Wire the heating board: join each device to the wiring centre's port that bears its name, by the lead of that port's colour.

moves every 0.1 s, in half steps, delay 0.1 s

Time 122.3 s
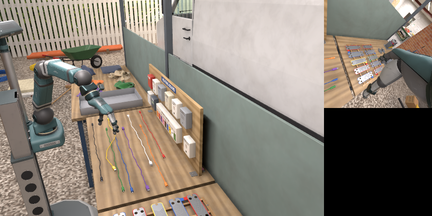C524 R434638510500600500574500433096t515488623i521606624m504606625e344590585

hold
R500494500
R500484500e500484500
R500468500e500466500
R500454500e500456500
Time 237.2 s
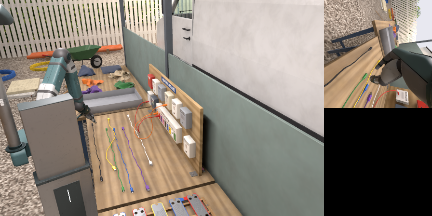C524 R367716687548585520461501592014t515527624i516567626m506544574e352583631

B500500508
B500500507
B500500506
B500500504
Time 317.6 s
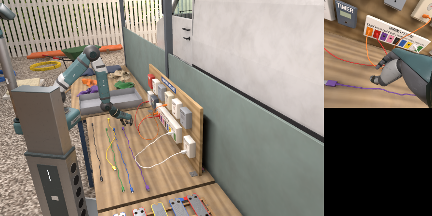C524 R429720675501594534600499501014t515526624i515568625m506543574e392584647

R453538586494466501500
R460544571494472499500
R473548551496480499500
R483546531498488500500
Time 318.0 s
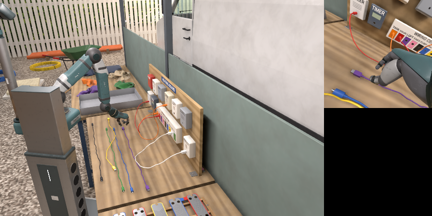C524 R420728691494596528597499524014t515526624i515568625m506543574e391590661

R491530514500494500500
R497510505500498500500
hold
hold
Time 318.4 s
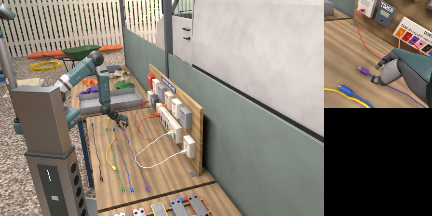C524 R419733694493596527596499528014t515526624i515568625m506543574e393596666

hold
R494508517502498502500
R491514533503498503500
R493522533503498503500
R495524523
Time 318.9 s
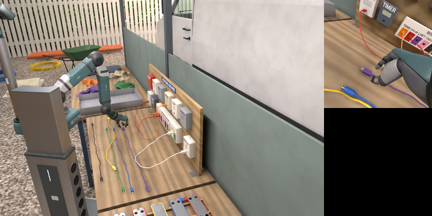C524 R418735697492596528596500529014t515526624i515568625m506543574e392597668

R497526514502498500500
R498522510
R497514503
R500504502
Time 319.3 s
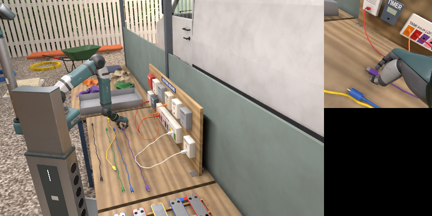C524 R417740701491595529595500530014t515526624i515568625m506543574e393603671

hold
hold
Rt500504500i500495500
hold
R500502500i500495500
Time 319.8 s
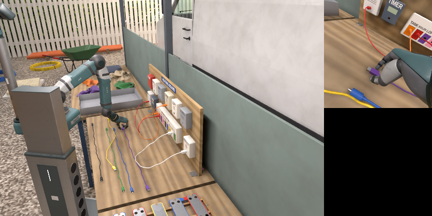C524 R417740701491595530595500530013t515527624i515567625m506543574e393603672

Rt500504500i501495500
Ri501495500
Rt500504500i501495500
Rt499504500i500495500
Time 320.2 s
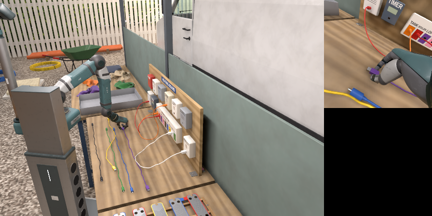C524 R417740701491595530595500530007t516530624i516561626m506543574e393603672

Rt500503499i500497499
Rt500510497i501490496m500500498
Rt501517494i502484493m500500497
R500500500t502519493i503484493
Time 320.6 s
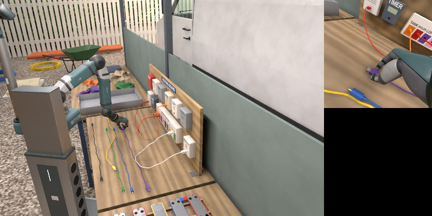C524 R417740701491595530595500530005t515531624i516558625m506543574e393603672

R502494500i503484494m500500497
R502484498t501515495i502486495m500500497
R501470494t500509498i501491497m500500497
R501458494t500506499i501492498m500500497
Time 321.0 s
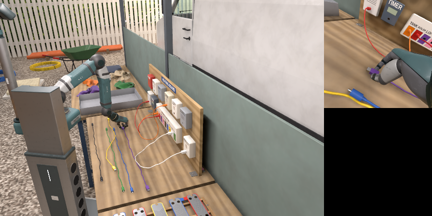C524 R417739701491595530595500530003t516533624i516558625m506543570e393602671

R502456492498500500500m500500497
R502460492t501508498m500500497
R501476494m500500497
hold
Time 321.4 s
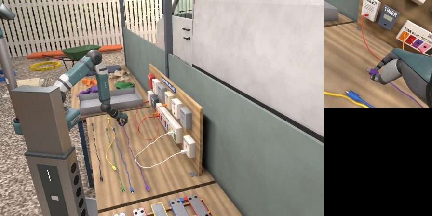C524 R417729699491595529595500530004t515531624i516558626m506544566e389593667

Rm500500497
hold
R501498504502502502500
R514494532501508513500m500501499
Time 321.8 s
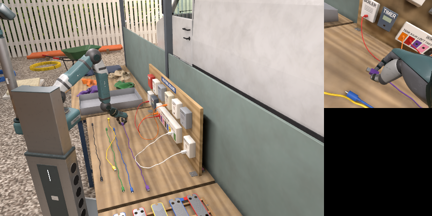C524 R417729699491595529596500529004t515531624i516558626m506544564e389592667

R526494561503514523500
R526508579502518529500t501509497i501492497
R519524582502520531500t501511497i501490496
R513530574500522529500t501513496i502488495
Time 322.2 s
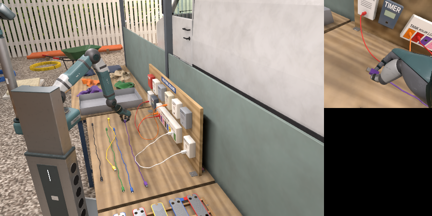C524 R421730712478592532597516519005t515532624i516558626m507545563e387593669

R509530563498524528500t502515496i503486495
R504526548498526526500t502516495i503485494
R500522537497528524500t502518494i503483493
R498516526497528524500
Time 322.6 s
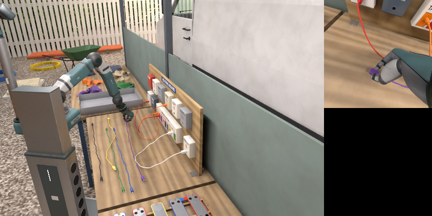C524 R422736726465586537593538499004t515532624i517558625m507545563e387601677

R497512516495530523500t502515495i502486494
R496506509493530521500t502513496i501487495
R496504507494530519500t501507498i500493498
R501504513495526515500
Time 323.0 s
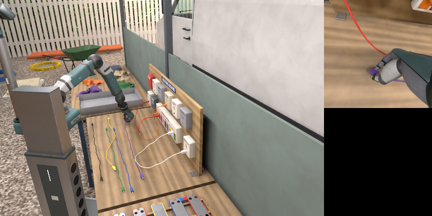C524 R421738729460582541583551477004t515532624i516558625m507545563e387604679

R506506520495520513500
R505504515496512507500
hold
hold
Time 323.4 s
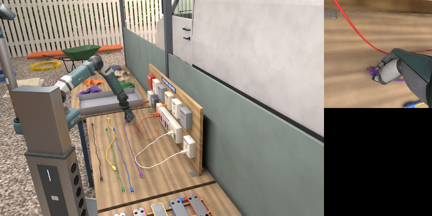C524 R422739731460581543577556468004t515532624i516559626m507545563e387607680

hold
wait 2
Rt501503499i501496499
Rt500499500i500499500
Rt500498500i500502500
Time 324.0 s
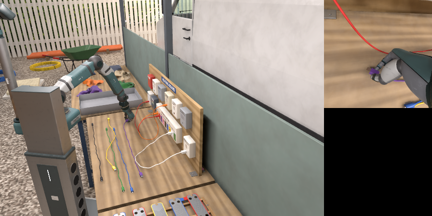C524 R422739731460581543577555468004t515532624i516559626m507545563e387606680

Rt500496500i499504500
Rt500494500i499509499m500500502
Rt500494500m500497504
Rt500498500m500499507
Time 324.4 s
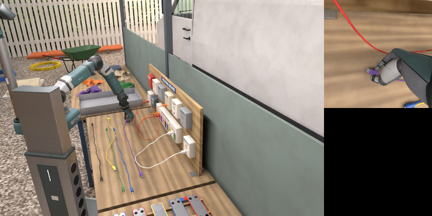C524 R422739731460581543577555468012t515527624i515563625m507545564e387606680

Rm500500504
R502502498i500504501m500500503
R502500498i500505501m500500502
hold
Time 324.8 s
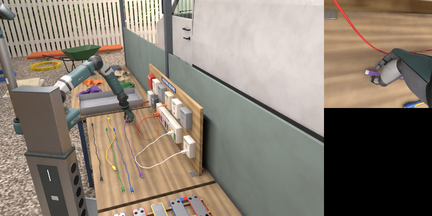C524 R422739731460581543577555468013t515526624i515565624m507543569e387606680

R500500500i499505501m500500502
R500498500m500500502
R500496500i499505501m500500502
R498486498i499504501m500500502
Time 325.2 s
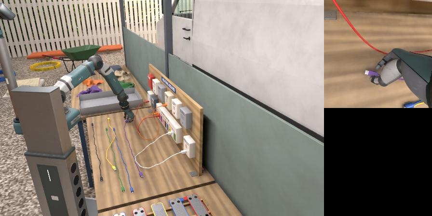C524 R422738731460581543577555468014t515526624i515567625m507543571e387606680

R493474494m500500502
R486458487i500498500
R476444477i500496500m499501502
R478450477
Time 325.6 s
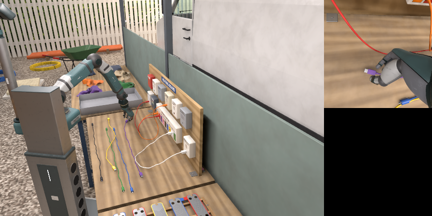C524 R421733730460581543577555468016t515526624i515571626m507543573e385601678

R488474489i500498500
hold
hold
R500500500
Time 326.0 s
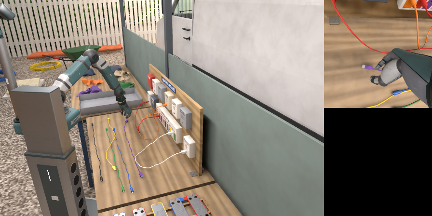C524 R418726727460581543577555468015t515526624i515568626m506543574e383594675

hold
hold
R498500500510498490500
R495498497521494480500
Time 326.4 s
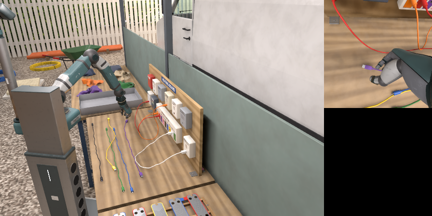C524 R418726727460581544577555469015t515526624i515568626m506543574e383594675

R491502494524494474500
R491508494524494474500
R489512494524494474500
R489514494524494472500
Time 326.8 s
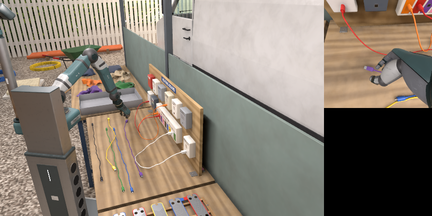C524 R417727726471579554586546480015t515526624i515568626m506543574e382593675

R490514492524494472500
R490512492524496472500
R490512492524496474500
R489512494524496472500
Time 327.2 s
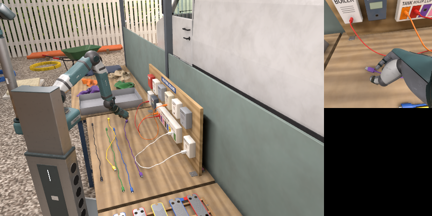C524 R415729725483573567595531491015t515526624i515568626m506543574e384598677

R489512494524496472500
R491512494524496472500
R493516496524496472500
R492520500522496474500
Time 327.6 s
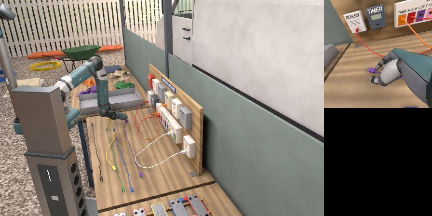C524 R414732724494562578599513498015t515526624i515568626m506543574e388609681

R496514501514498483500
hold
hold
hold
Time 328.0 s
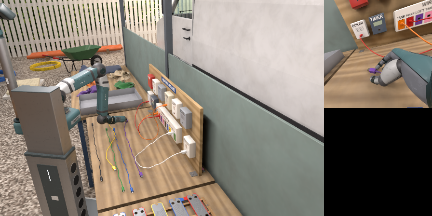C524 R413734724500555584600500500015t515526624i515568626m506543574e390620684

hold
R517506516
R533512529
R532520531
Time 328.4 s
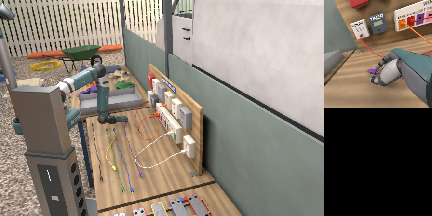C524 R416735727500554584600500500015t515526624i515568626m506543574e390621684

R523524525
R515526517
R508526510
R505516503
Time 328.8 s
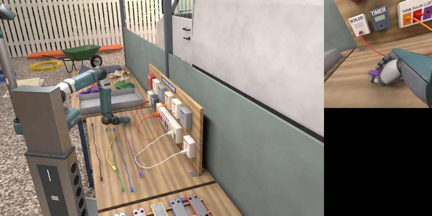C524 R420741731500554584600500500015t515526624i515568626m506543574e391626685

R502506500
hold
hold
Rt499504501i500494500
hold
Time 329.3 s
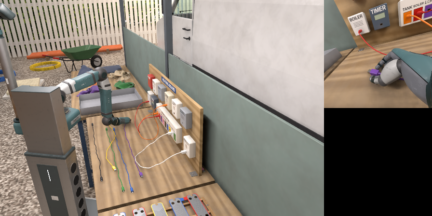C524 R420741732500554584600500500014t516526624i515567626m506543574e391627685

Rt499504500i500493499
Rt499506499i500493499
Rt499507499i501494499
hold
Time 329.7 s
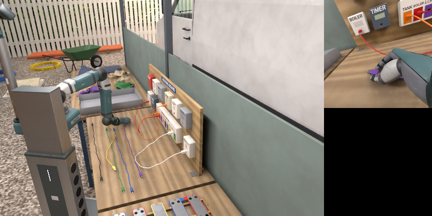C524 R420741732500554584600500500006t516530625i516560625m506544574e391627685

Rt499503499i500497499
Rt499509497i501491497m500500497
Rt500515495i502484494
Rt501518494i503483493
